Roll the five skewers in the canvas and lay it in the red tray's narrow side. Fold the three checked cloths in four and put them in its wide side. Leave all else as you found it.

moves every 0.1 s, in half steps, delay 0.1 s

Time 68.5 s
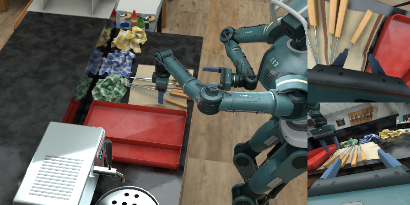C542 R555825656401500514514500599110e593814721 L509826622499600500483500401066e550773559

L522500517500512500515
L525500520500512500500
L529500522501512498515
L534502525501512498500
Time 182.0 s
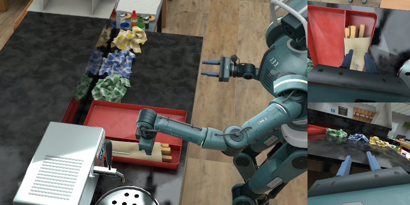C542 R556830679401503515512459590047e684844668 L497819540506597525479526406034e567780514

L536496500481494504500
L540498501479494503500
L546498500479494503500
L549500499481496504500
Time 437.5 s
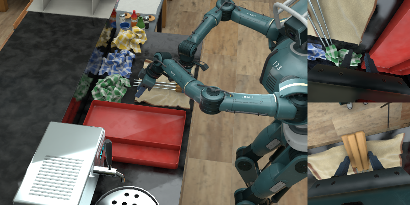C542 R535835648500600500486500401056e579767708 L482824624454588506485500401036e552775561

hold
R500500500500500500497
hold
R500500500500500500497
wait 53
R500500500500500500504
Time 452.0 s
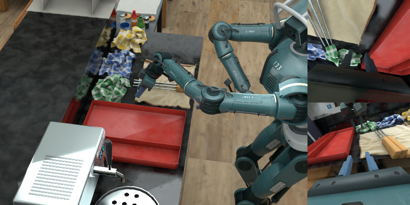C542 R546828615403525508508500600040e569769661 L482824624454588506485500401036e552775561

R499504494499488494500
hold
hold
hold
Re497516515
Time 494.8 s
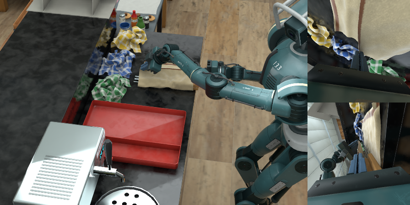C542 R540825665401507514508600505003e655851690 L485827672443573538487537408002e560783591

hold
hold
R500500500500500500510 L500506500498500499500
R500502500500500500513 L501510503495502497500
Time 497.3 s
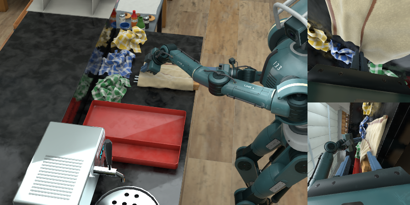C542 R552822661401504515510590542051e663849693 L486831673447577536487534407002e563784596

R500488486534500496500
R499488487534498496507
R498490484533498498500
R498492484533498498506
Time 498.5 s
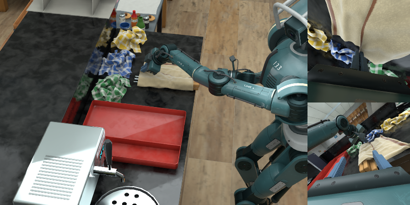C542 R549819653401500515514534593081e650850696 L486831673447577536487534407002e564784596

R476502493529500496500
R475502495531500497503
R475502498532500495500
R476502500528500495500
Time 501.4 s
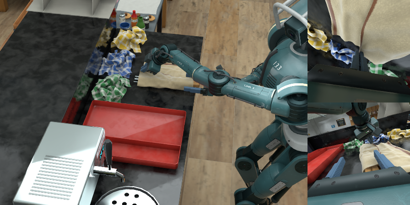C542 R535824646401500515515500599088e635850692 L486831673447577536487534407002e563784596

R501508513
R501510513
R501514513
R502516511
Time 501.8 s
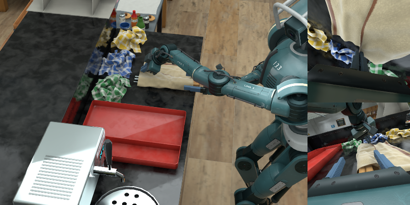C542 R535825650401500515515500599088e636849695 L486831673447577536487534407002e563784596

R502516508
R501518506
R501518503
R499518502
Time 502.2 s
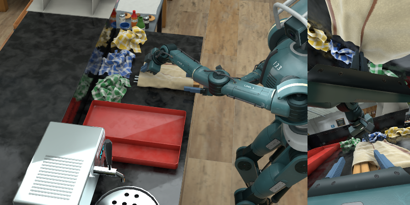C542 R535828651401500515515500599088e638849697 L486831673447577536487534407002e563784596

R500516500
R500516500
R500512500
R500506500
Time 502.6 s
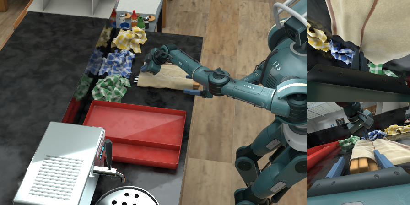C542 R535833652401500515515500599088e640849697 L486831673447577536487534407002e563784596

hold
hold
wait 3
R500500500500500500495 L500500500500500500510
R501500503 L500502500500500500506
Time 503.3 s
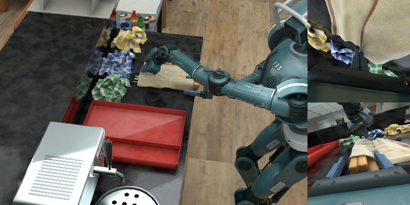C542 R535833652401500515515500599088e640849697 L486831673447577536487534407002e564784596

R501502506500500500494 L499504502500500500506
R501502506500500500496 L501508503
R501500506500500500494 L502508504500500500508
R501500506500500500495 L501506503
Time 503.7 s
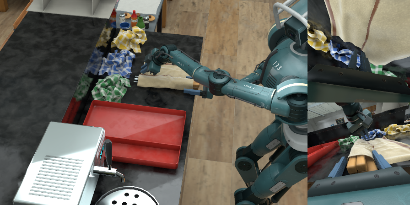C542 R535834653401500515515500599076e640849698 L486832673447577536487534407015e564784597

R501500506500500500493 L501504503
L502504504
R501500503500500500495 L501502506
R499502504 L500502507
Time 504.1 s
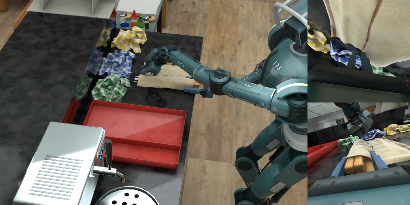C542 R536834654401500515515500599065e641848699 L486833674447577536487534407016e565784598

R499502504500500500496 L503500509
R501500503 L504500508
R502500501500500500494 L504498505500500500507
L504486501e489484488
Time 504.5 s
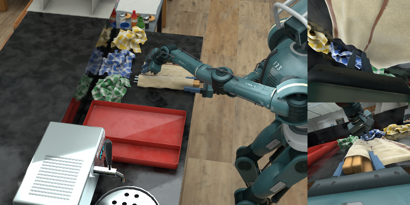C542 R536834654401500515515500599057e641848700 L487833676448577536487534407016e567784602

R500500500500500500494 L505472496500500500513e479478474
L507458493
L512452493498500499507
L516454484489502498500
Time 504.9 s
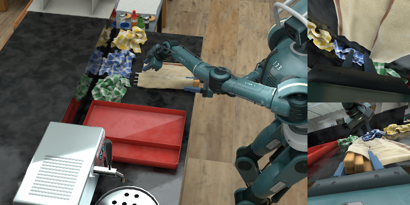C542 R536834654401500514514501599057e641848700 L488826675447577536487534407034e564780597

L521460473480502494507
R499502502503500499504 L524462461476502493500
R500502500501500498504 L528464451474502492508
L525466445474500492500
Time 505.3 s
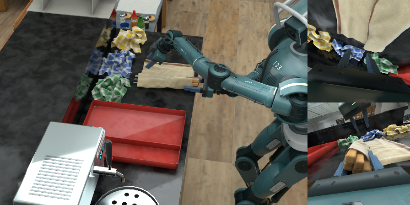C542 R536834655401499515515500599056e641848700 L493816669451584525486521403049e561773593

L525470445477500491507
L524476454477502491500
L519480462477502491500
L511488481485502494500
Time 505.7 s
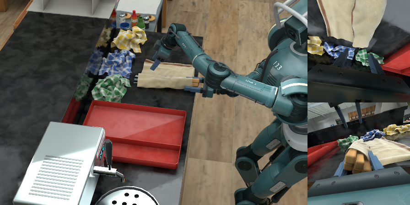C542 R536834654401500515515500599056e641848700 L499810658457590510486504401060e559767587

L502498494494500498500
hold
hold
hold
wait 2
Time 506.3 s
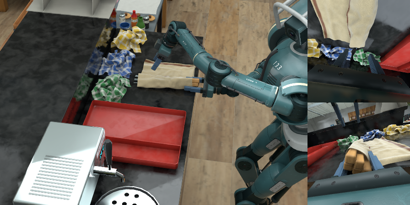C542 R536834654401500515515500599056e641848700 L500809656458591506486500401060e560766588

L499502502
hold
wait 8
R499500497
R499500497500500500510
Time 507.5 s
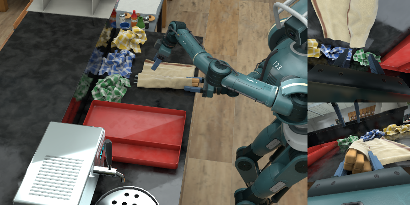C542 R536834654401500515515500599056e641848700 L499809656458591506486500401060e560766588

R498500496
R498498496
hold
hold
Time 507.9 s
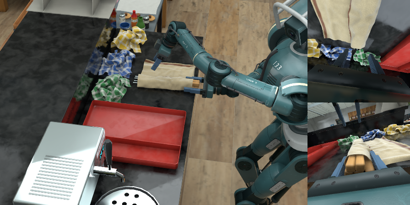C542 R535834654401500515515500599066e641848699 L499809656458591506486500401060e560766588

hold
hold
hold
hold
R500500500500500500497
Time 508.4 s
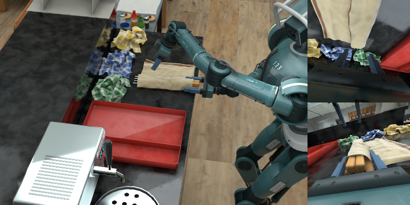C542 R535834654401500515515500599066e641848699 L499809656458591506486500401060e560766588

R502500501
hold
hold
R500500500500500500497
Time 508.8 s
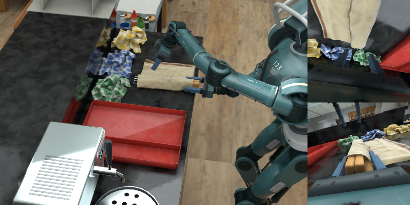C542 R536834654401500515515500599063e641848699 L499809656458591506486500401060e560766588

R499500502
R501500503
hold
hold
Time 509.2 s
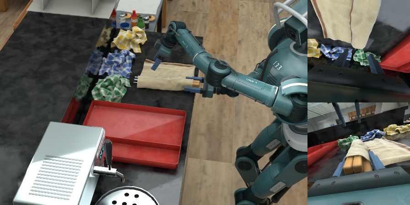C542 R536834654401500515515500599061e641848699 L499809656458591506486500401060e560766588

R500500500500500500497
hold
R499500502500500500497
R501500503
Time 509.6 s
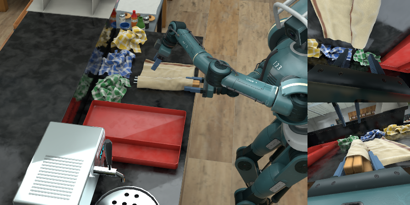C542 R536833654401500515515500599057e641848699 L499809656458591506486500401060e560766588

hold
hold
hold
R500502500500500500497
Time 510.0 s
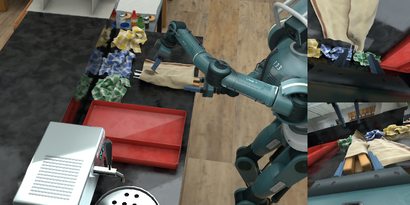C542 R536834654401500515515500599056e641848700 L499809656458591506486500401060e560766588

hold
hold
hold
hold
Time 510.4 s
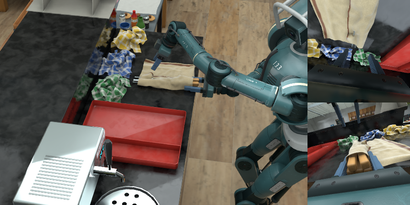C542 R536834654401499515515500599055e641848700 L499809656458591506486500401060e560766588

hold
hold
hold
hold
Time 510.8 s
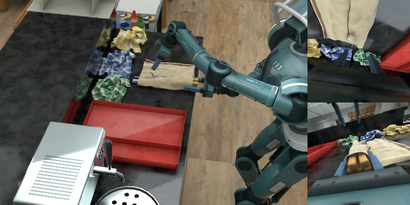C542 R536834654401499515515500599055e641848700 L499809656458591506486500401060e560766588

hold
hold
hold
hold
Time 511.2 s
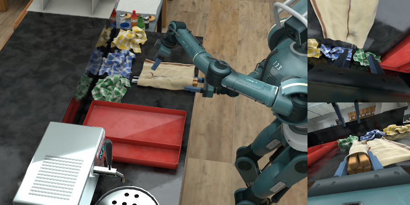C542 R536834654401499515515500599055e641848700 L499809656458591506486500401060e560766588

hold
hold
hold
hold
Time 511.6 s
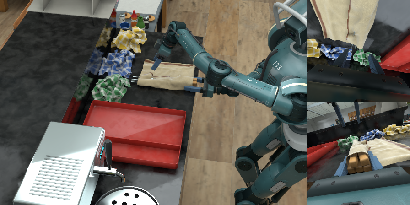C542 R536834654401499515515500599055e641848700 L499809656458591506486500401060e560766588

hold
hold
hold
hold
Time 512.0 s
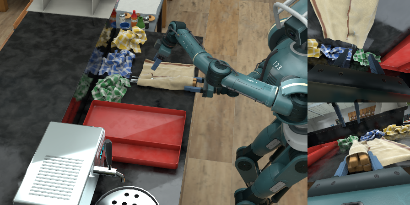C542 R536834654401499515515500599055e641848700 L499809656458591506486500401060e560766588

hold
hold
hold
hold
hold
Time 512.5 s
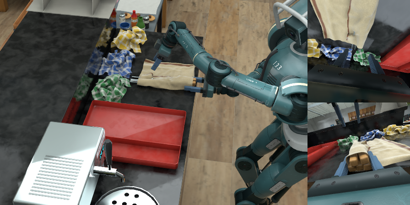C542 R536834654401499515515500599055e641848700 L499809656458591506486500401060e560766588

hold
hold
hold
hold
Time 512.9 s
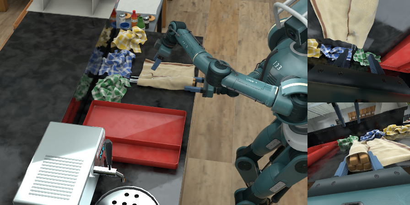C542 R536834654401499515515500599055e641848700 L499809656458591506486500401060e560766588

hold
hold
hold
hold
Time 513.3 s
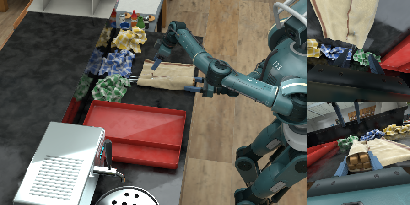C542 R536834654401499515515500599055e641848700 L499809656458591506486500401060e560766588

hold
hold
hold
hold
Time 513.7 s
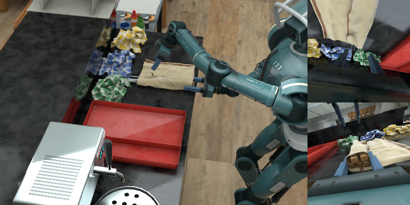C542 R536834654401499515515500599055e641848700 L499809656458591506486500401060e560766588

hold
hold
hold
hold
